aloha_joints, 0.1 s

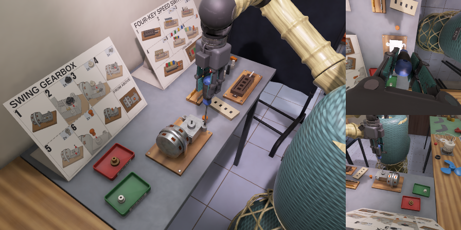R joints 113 22 106 116 -59 -102 -158, 466 80 251, 0 -1 -100, -98 20 0, 31. Torso joints 395. Camera 190 639 761, 41 -56 -72, -81 -59 0
[1.979, 0.382, 1.856, 2.025, -1.023, -1.776, -2.759, 0.28, 0.395]

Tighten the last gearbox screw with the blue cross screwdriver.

[2.054, 0.405, 1.771, 2.030, -0.988, -1.704, -2.337, 0.00, 0.395]
